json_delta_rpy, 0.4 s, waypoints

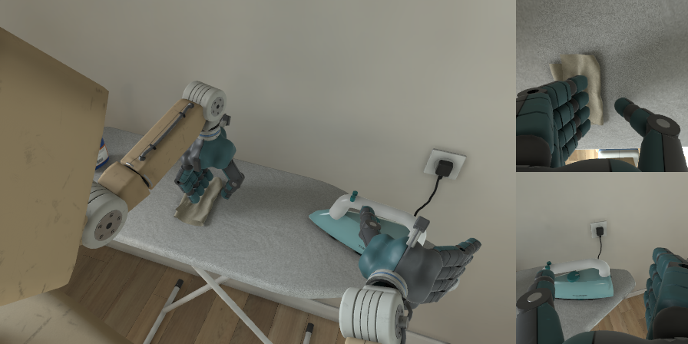R 521 -364 1081, 90 -24 -37, -28 -96 -5, 156, tips 0 -97 180, 43 93 184, 14 93 184, -14 93 184, -43 93 184. L 637 107 941, 0 -2 -100, 0 -100 2, 43, tips 0 36 180, 43 -33 184, 14 -33 184, -14 -33 184, -43 -33 184. Camera -21 -228 1702, 69 22 -69, 33 -94 2

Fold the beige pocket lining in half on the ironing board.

{"right": {"position": {"x": -0.1, "y": 0.8, "z": 0.2}, "rotation": {"roll": 0.1, "pitch": -0.5, "yaw": 0.4}, "thumb": {"thumb_x": 0.0, "thumb_y": 0.2, "thumb_z": 0.1}, "index": {"index_x": 0.0, "index_y": -0.1, "index_z": 0.1}, "middle": {"middle_x": 0.0, "middle_y": -0.1, "middle_z": 0.1}, "ring": {"ring_x": 0.0, "ring_y": -0.1, "ring_z": 0.1}, "little": {"little_x": 0.0, "little_y": -0.1, "little_z": 0.1}}, "left": {"position": {"x": -0.4, "y": 1.3, "z": 20.9}, "rotation": {"roll": -5.2, "pitch": -0.1, "yaw": 0.0}, "thumb": {"thumb_x": 0.0, "thumb_y": 0.6, "thumb_z": 0.1}, "index": {"index_x": 0.0, "index_y": -0.1, "index_z": -0.1}, "middle": {"middle_x": 0.0, "middle_y": -0.1, "middle_z": -0.1}, "ring": {"ring_x": 0.0, "ring_y": -0.1, "ring_z": -0.1}, "little": {"little_x": 0.0, "little_y": -0.1, "little_z": -0.1}}}
